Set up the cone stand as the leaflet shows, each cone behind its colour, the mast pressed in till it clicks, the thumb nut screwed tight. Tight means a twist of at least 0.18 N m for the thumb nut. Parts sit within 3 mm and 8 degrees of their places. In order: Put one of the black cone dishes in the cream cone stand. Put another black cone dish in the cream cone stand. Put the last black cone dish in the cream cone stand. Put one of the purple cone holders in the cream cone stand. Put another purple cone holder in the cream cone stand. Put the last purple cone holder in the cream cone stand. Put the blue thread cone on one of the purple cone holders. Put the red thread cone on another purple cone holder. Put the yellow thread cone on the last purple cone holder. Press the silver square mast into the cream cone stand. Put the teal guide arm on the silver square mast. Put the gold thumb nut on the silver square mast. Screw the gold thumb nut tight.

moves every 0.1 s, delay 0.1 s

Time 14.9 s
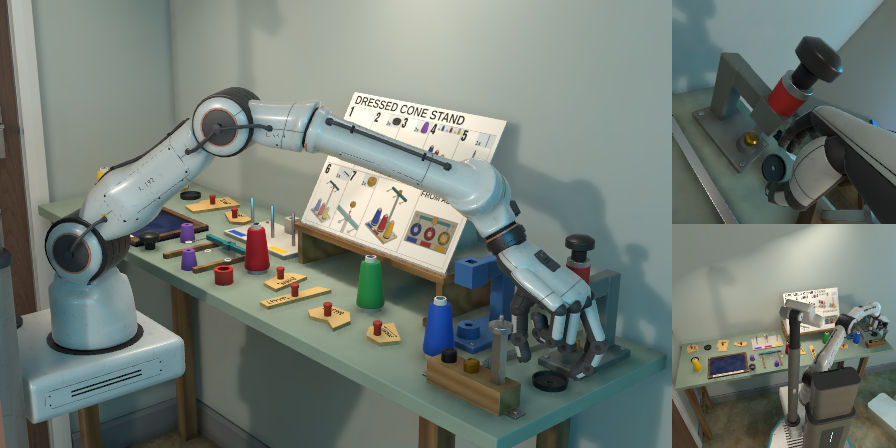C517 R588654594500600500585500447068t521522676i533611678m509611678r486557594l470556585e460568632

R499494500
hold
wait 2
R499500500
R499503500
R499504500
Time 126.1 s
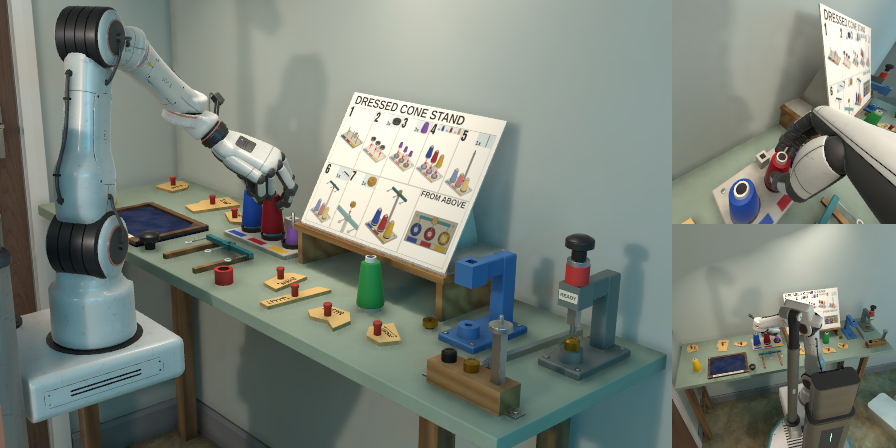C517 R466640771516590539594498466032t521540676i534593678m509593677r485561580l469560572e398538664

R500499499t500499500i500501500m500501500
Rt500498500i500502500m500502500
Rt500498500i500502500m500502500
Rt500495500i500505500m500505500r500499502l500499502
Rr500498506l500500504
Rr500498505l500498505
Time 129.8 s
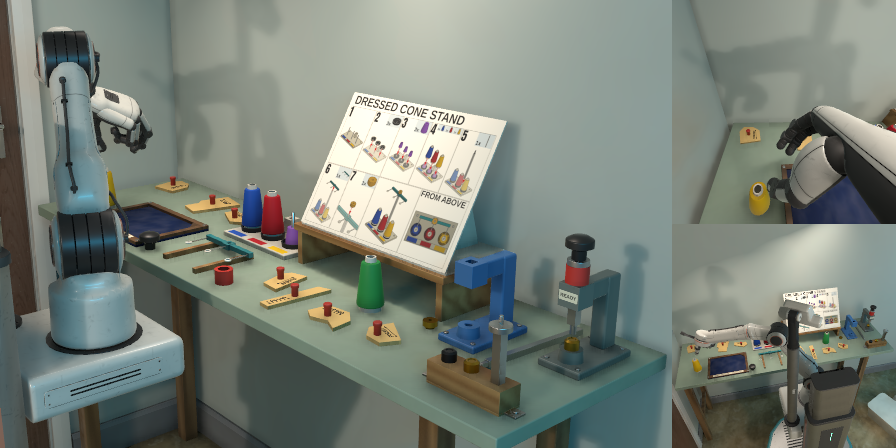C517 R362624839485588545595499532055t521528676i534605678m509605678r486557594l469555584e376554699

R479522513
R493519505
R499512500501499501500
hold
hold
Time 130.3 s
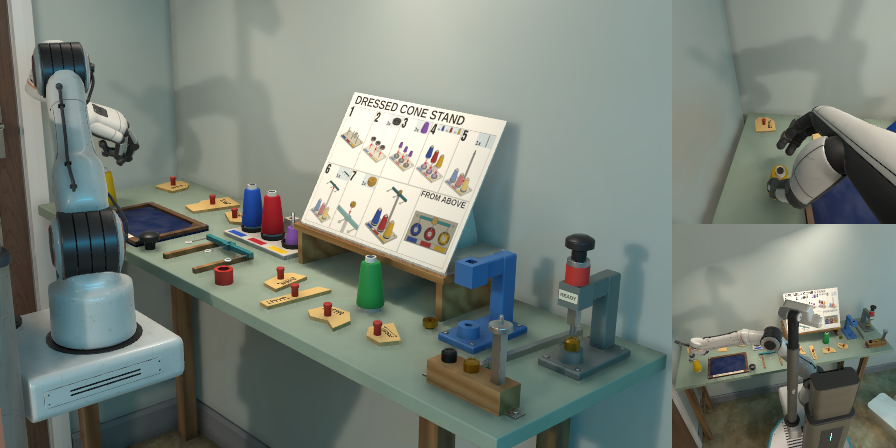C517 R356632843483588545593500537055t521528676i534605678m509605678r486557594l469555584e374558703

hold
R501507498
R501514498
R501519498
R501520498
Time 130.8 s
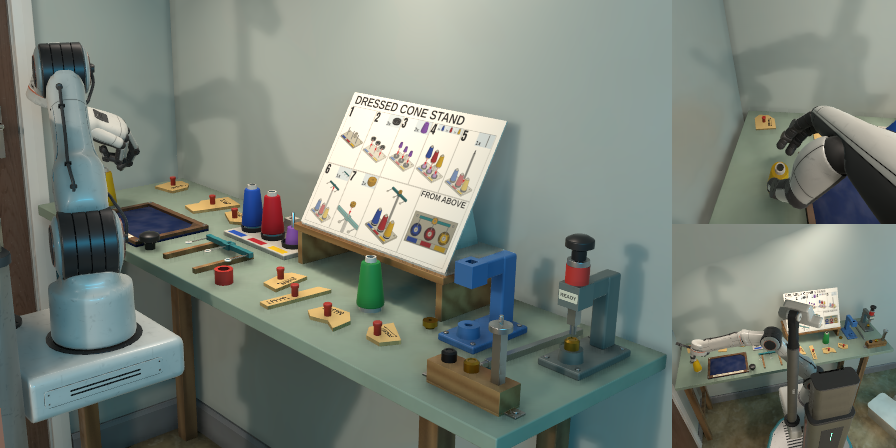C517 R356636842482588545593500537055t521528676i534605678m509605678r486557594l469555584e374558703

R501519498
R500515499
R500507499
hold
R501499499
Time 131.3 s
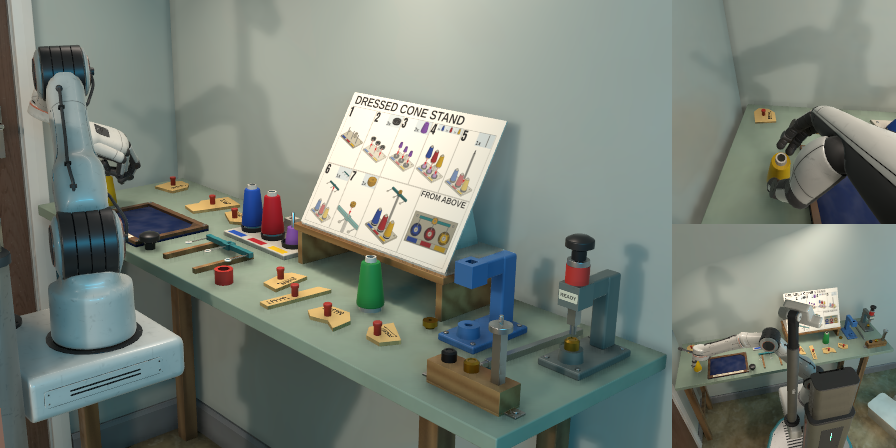C517 R356644842482588545593500537055t521528676i534605678m509605678r486557594l469555584e373559704

hold
Rt500504500i500497500m500497500
R500499499t500509500i500492500m500491500
Rt500512500i500488500m500487500
Rt500511500i500488500m500487500
Rt500499500i499501500m500500499
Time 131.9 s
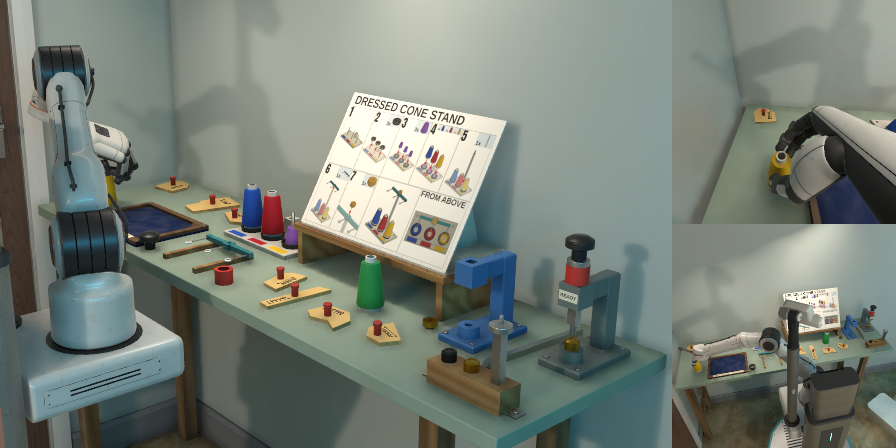C517 R356644842482588545593500537035t521537677i534593678m509594679r486557594l469555584e373559704

Rt501504498i499502499m500500498r500500498l501500498
Rt501512496i499499498m500497497r500500496l501501496
Rt501514496i499494498m500494497r500500496
Rm500493498r500500496l501501496
Rt500512498i499493499m499491498r500500496l501501497
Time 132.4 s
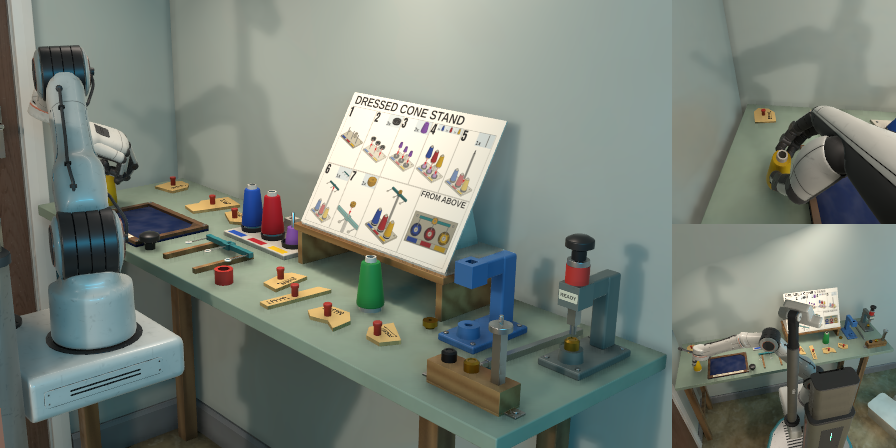C517 R356644842482588545593500537033t522540675i533595677m509595677r486557590l470556581e373559704

Rr500501496l501501497
Rt500513497r500501496l500501497
Rt501516496i500493498m500492497r500501496l500501497
R501498499
R501490499m500491497r500501496l500501497
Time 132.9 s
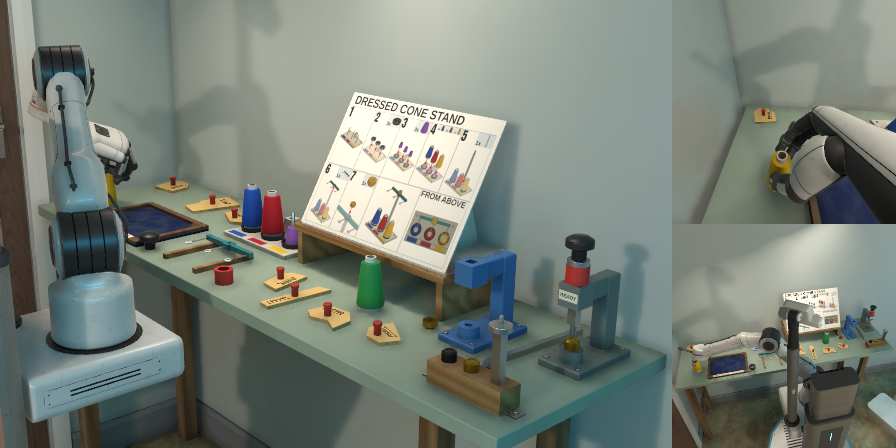C517 R356644842482588545593500537032t522539676i534593677m509593677r486558583l470558575e373559704

R503481497500501500500
R514474489500504500500
R527473480500508500500t500516496i499493499r499502499
R538474472500511500500
R545477467500514500500
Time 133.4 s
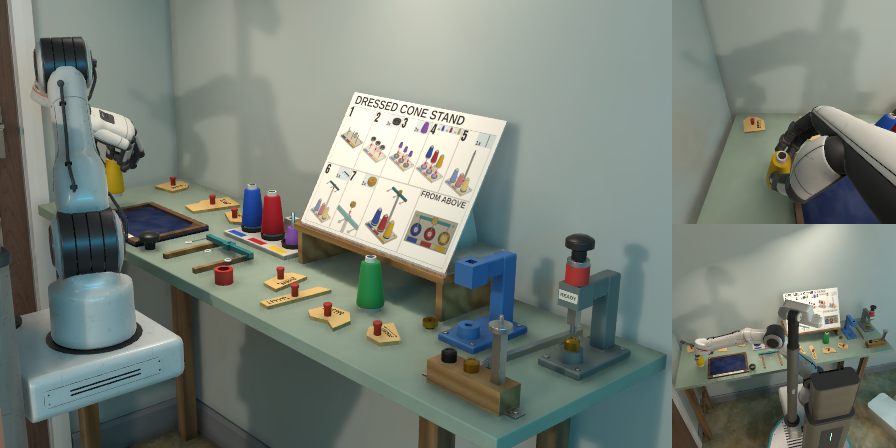C517 R364633837486587546596500529032t522539676i534593677m509593678r486559580l469559573e376555700

R548479465500515500500r500502499l500500499
R548480465499515500500
R547481465499515499500
R548481464499515499500
R548482464499515499500
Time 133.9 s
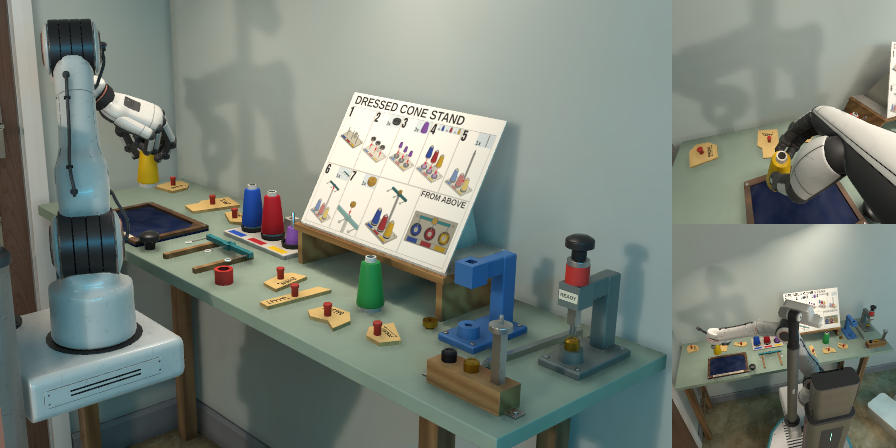C517 R390623819498587549600500503032t521539676i534593678m509593678r486561580l469559572e384545686

R548482464499515499500
R548483464499515499500
R548483463499515500500
R548484463499515500500
R548484463499516499500
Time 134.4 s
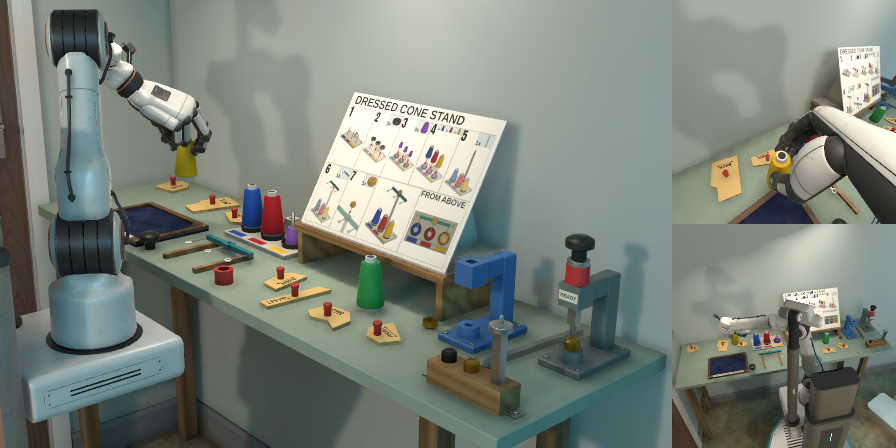C517 R417614799510587548597501477032t521539676i534593678m509593678r486561579l469559572e390540673

R548485463499516499500
R548486463499516499500
R549488464499516499500
R550490464499517499500
R551494463499518499500
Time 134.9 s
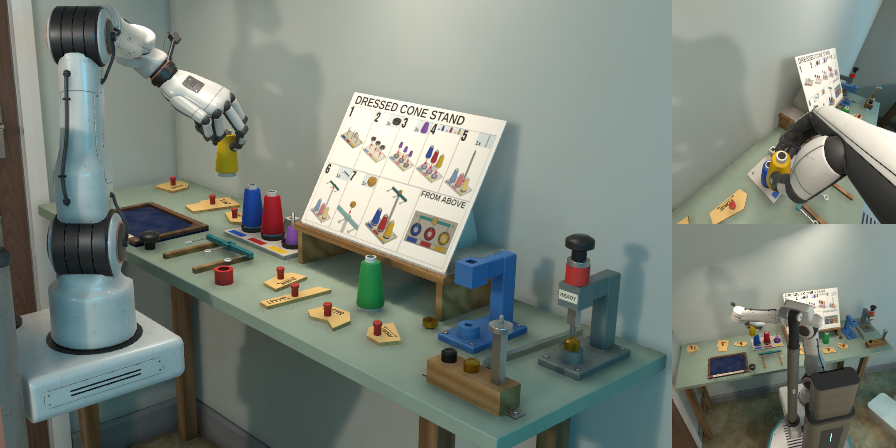C517 R446606778525588541585501447032t521539676i534593678m509593678r486561579l469559572e395538663

R550498464499518499500
R551504465499520499500
R550509467499521499500
R544515471499519499500
R535518477499515499500
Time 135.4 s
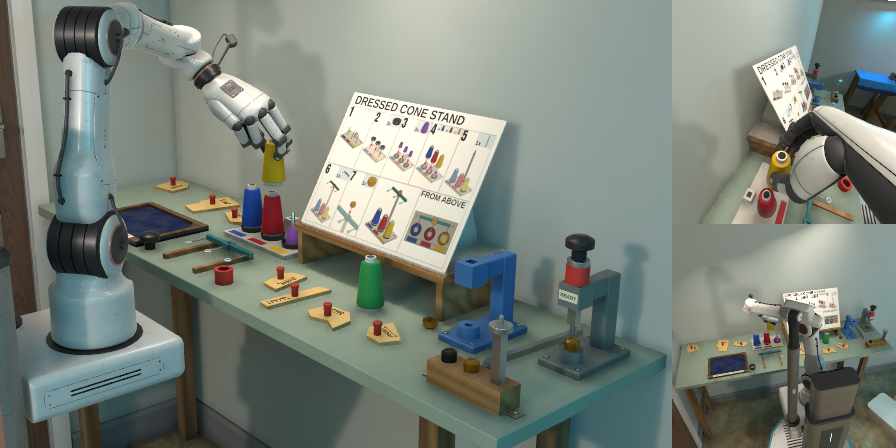C517 R473610760537588530563501422032t521539676i534593678m509593678r486561579l469559572e398538665

R522520485500509499500
R509519493500504499500
R502511497
R500504499499501499500
hold
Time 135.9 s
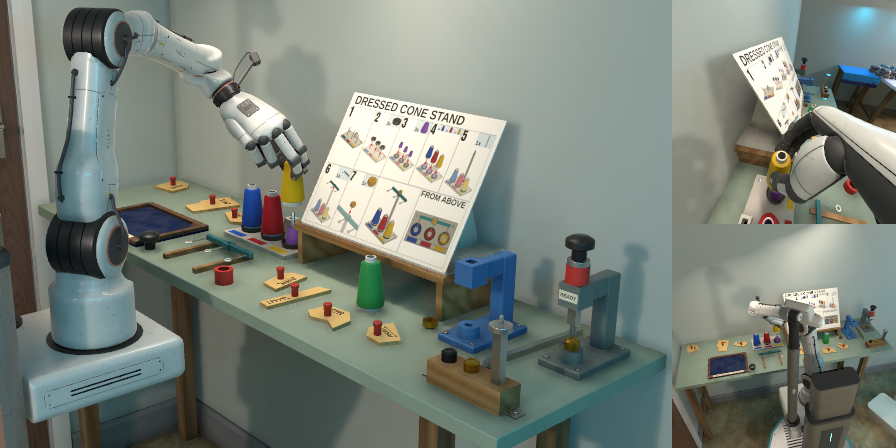C517 R479617756540588527556500417032t521539676i534593678m509593678r486561579l469559572e400539668

R500499499
R500500499
R500505500499500500500
R499512501498500499500
R499521501497500499500
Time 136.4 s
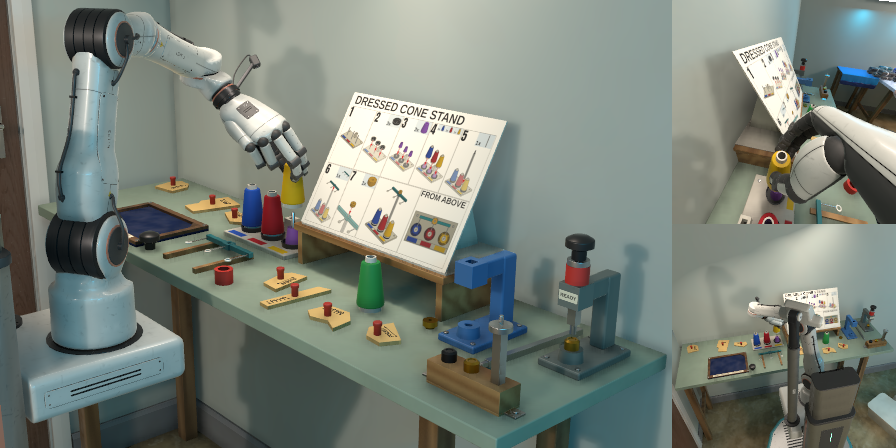C517 R479619756540588525555499417032t521539676i534593678m509593678r486561579l469559572e400539669

R499527500498500499500
R499530499
R499529498
R500524498
R500518499
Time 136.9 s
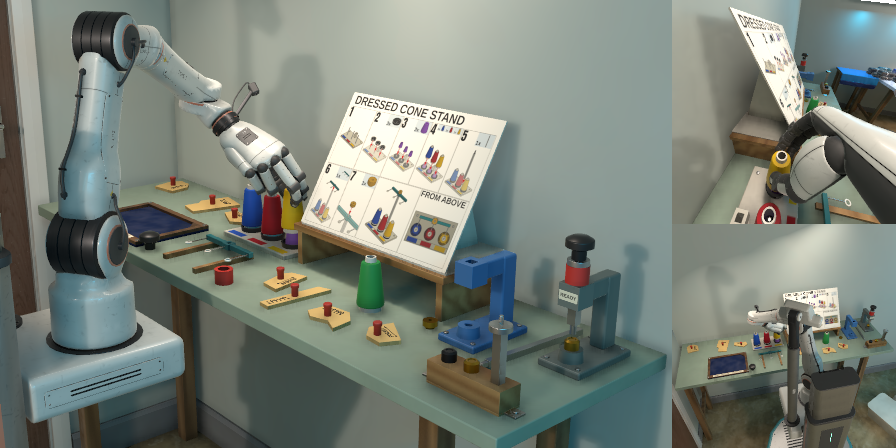C517 R478634757542588523555496417032t521539676i534593678m509593678r486561579l469559572e402541675

R500513498
R499509498t501512498i499494499m500494498
R500505499t500504499i500498499m500498499
Rt500499500i500501500m500501500
R500499499i500502500
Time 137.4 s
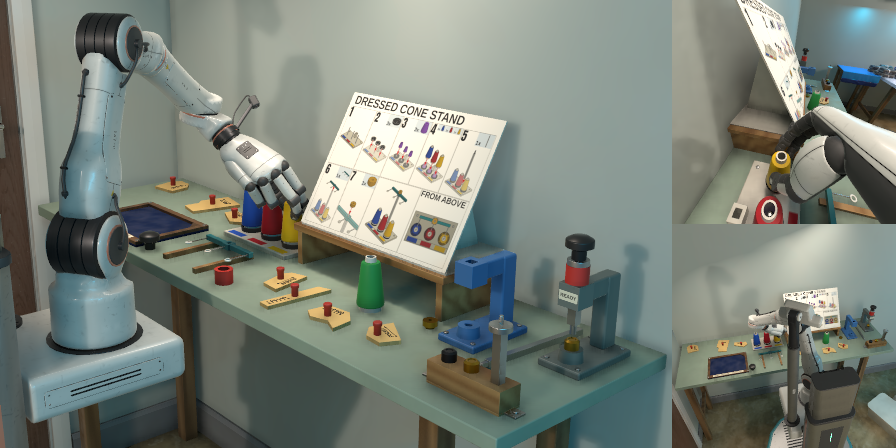C517 R479640757542588523555496417035t521537676i534593678m509594678r486561579l469559572e403542678

Rt500499500i500502500m500502500
Rt500498500i500503500m500502500
Rt500496500i500504500m500504500
Rt500497500m500504500r500499502l500499502
Ri500503500r500500505
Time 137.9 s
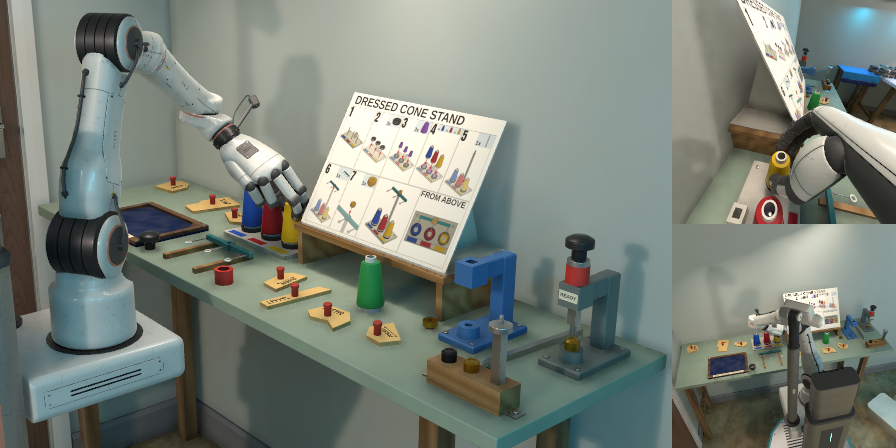C517 R478640757542588523555496417042t521534676i534598678m509598678r486561580l469559572e403542678

Rr500499506l500499506
Rm500501500r500495507l502496506
Rt500499500r500496506l502498508
Rr500498506
Rr500501505l500501504
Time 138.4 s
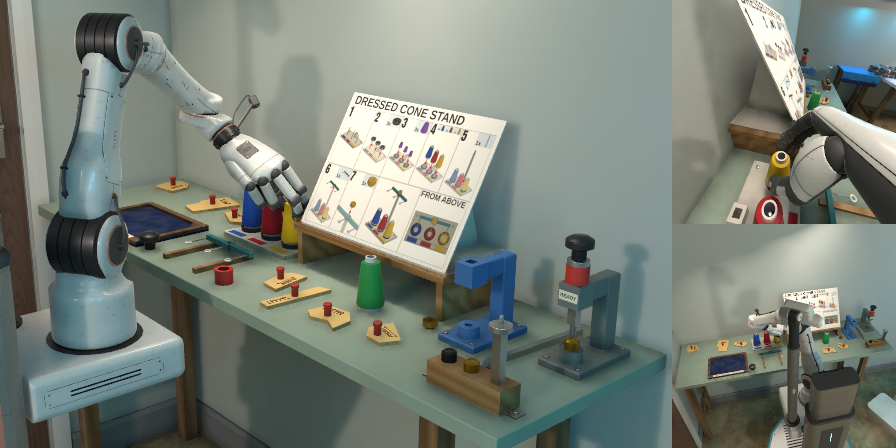C517 R478640757542588523555496417045t521533676i534600678m509600678r486557589l470555581e403542678

Rr500500503
R500498499r500500502l500500502
R500491499
R500481498
R500471498
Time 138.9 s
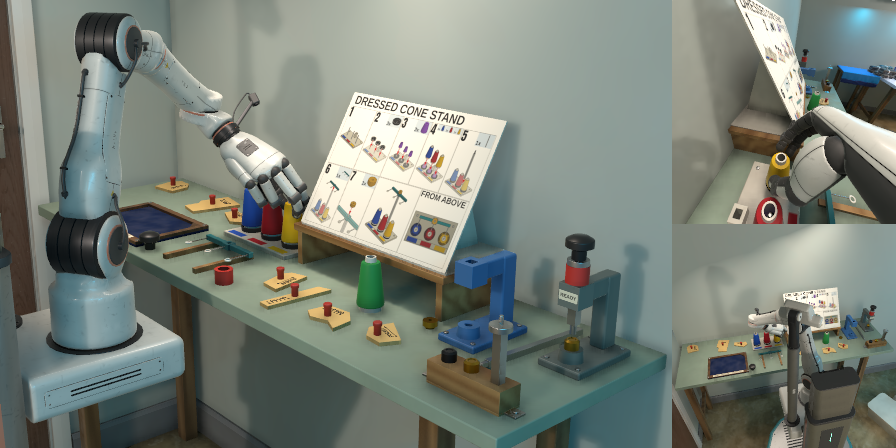C517 R478638757542588523555496417046t521533676i534600678m509600678r486557594l470556585e403542677

R500467499
R500473499
R500482499
R496486496
R491487492
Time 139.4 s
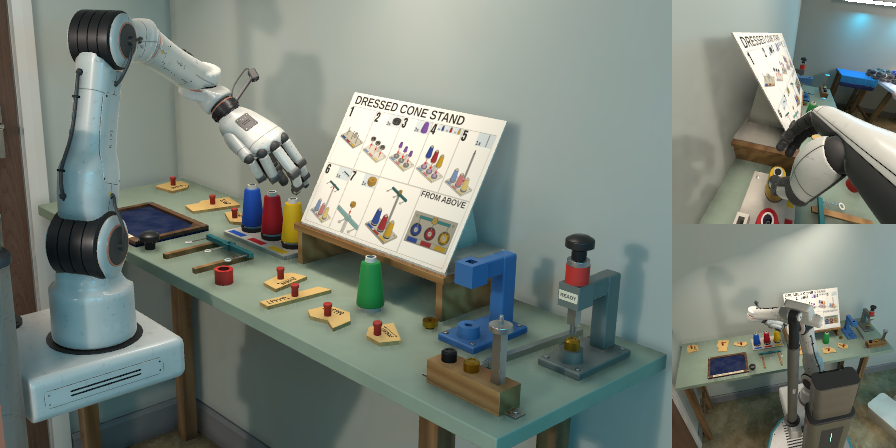C517 R478624756541588523555496417046t521533676i534600678m509600678r486557594l470556585e401540673

R487490488
R486495487
R491499491
hold
hold
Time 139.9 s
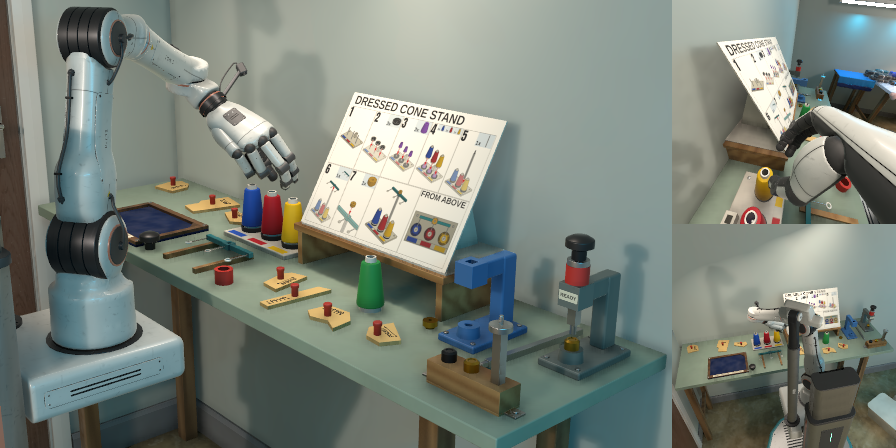C517 R472621752542588524555496417046t521533676i534600678m509600678r486557594l470556585e399539666

hold
hold
Rt500495501i499507502m500494497
Rt500480503i496523503m498476481
Rt500464502i495538501m499463454
Rt501460498i493536497m500473446
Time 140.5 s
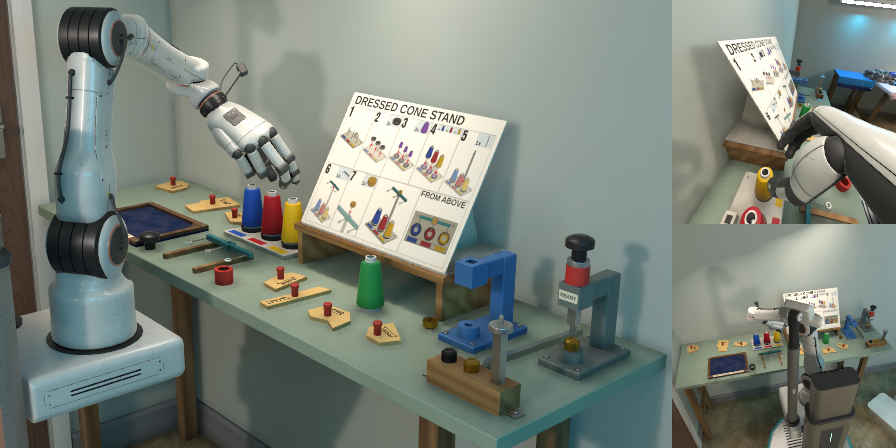C517 R473621752542588523555496417052t521526678i532610680m508590672r486557594l470556585e399539666

Rt501472495i492524495m502489458
Ri493511497m501498474
Rt500495499
Rm500499493
Rm500500498
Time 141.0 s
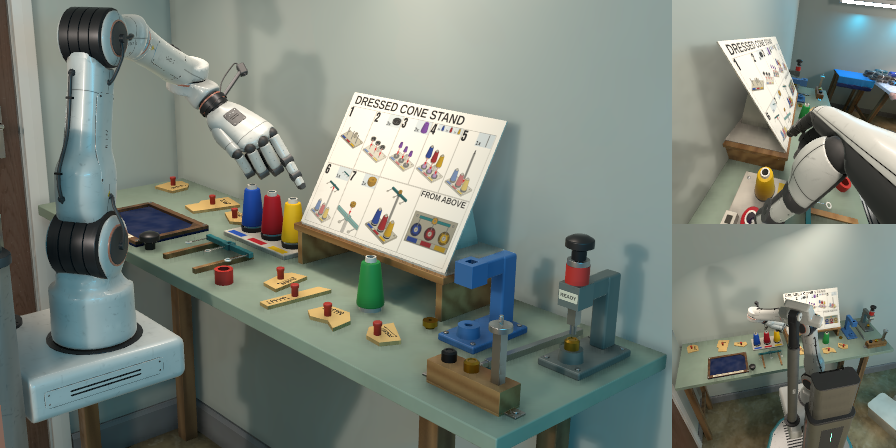C517 R473621752542588523555496417099t521484675i522647677m509562607r486557594l470556585e399539666

hold
hold
R504498493t500505501i500498500
R508498485500501501500t500511501i500493501
R513497476t500515501i500489501
R517497469500502501500t500513500i500493499
